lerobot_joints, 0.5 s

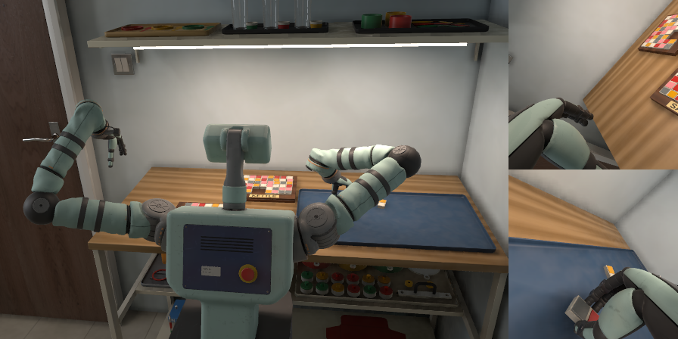R joints 143 86 -113 128 -140 119 -93, 502 -303 879, 0 0 -100, 47 -88 0, 20, tips 13 23 104, 17 55 106, 3 56 105. L joints 114 139 -44 117 160 -115 57, 334 419 1092, 0 0 -100, -100 0 0, 81, tips 13 10 103, 18 -89 104, 3 -90 105. Torso joints 82. Base. Camera -914 -233 1643, 90 15 -41, 15 -99 -3
{"right_j1.pos": 142.7, "right_j2.pos": 85.5, "right_j3.pos": -113.3, "right_j4.pos": 128.5, "right_j5.pos": -139.6, "right_j6.pos": 118.6, "right_j7.pos": -92.7, "right_grip.pos": 25, "right_thumb_x.pos": 12.5, "right_thumb_y.pos": 22.6, "right_thumb_z.pos": 104.3, "right_index_x.pos": 17.4, "right_index_y.pos": 54.6, "right_index_z.pos": 106.0, "right_middle_x.pos": 3.0, "right_middle_y.pos": 55.9, "right_middle_z.pos": 105.2, "left_j1.pos": 114.2, "left_j2.pos": 138.5, "left_j3.pos": -44.2, "left_j4.pos": 116.5, "left_j5.pos": 159.6, "left_j6.pos": -115.4, "left_j7.pos": 57.2, "left_grip.pos": 100, "left_thumb_x.pos": 12.7, "left_thumb_y.pos": 10.3, "left_thumb_z.pos": 103.3, "left_index_x.pos": 17.8, "left_index_y.pos": -89.0, "left_index_z.pos": 104.3, "left_middle_x.pos": 3.5, "left_middle_y.pos": -89.5, "left_middle_z.pos": 105.2, "t1.pos": 82.0, "forward.pos": 0.0, "left.pos": 0.0, "turn_left.pos": 0.0}

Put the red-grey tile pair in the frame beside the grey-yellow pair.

{"right_j1.pos": 141.3, "right_j2.pos": 70.3, "right_j3.pos": -106.8, "right_j4.pos": 117.5, "right_j5.pos": -130.7, "right_j6.pos": 123.5, "right_j7.pos": -86.1, "right_grip.pos": 6, "right_thumb_x.pos": 13.6, "right_thumb_y.pos": 32.9, "right_thumb_z.pos": 101.6, "right_index_x.pos": 17.4, "right_index_y.pos": 46.6, "right_index_z.pos": 103.8, "right_middle_x.pos": 3.1, "right_middle_y.pos": 53.1, "right_middle_z.pos": 104.2, "left_j1.pos": 114.3, "left_j2.pos": 138.5, "left_j3.pos": -44.3, "left_j4.pos": 116.5, "left_j5.pos": 159.5, "left_j6.pos": -115.4, "left_j7.pos": 57.2, "left_grip.pos": 100, "left_thumb_x.pos": 12.7, "left_thumb_y.pos": 10.3, "left_thumb_z.pos": 103.3, "left_index_x.pos": 17.8, "left_index_y.pos": -89.0, "left_index_z.pos": 104.3, "left_middle_x.pos": 3.5, "left_middle_y.pos": -89.5, "left_middle_z.pos": 105.2, "t1.pos": 82.0, "forward.pos": 0.1, "left.pos": -0.1, "turn_left.pos": 0.0}
